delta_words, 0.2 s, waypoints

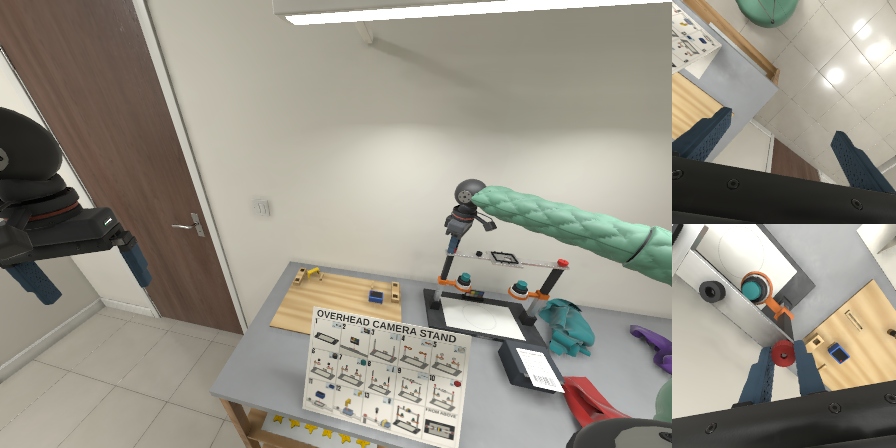R 414 472 644, 0 100 0, -70 0 -71, 23. L -371 260 255, 0 100 0, -96 0 -29, 110. Base. Camera 798, 0 50 87, 100 0 0

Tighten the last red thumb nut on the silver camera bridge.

R left 2 away 1 tipnear 1 cw 27 close 23 L right 0 tipaway 0 B500500500
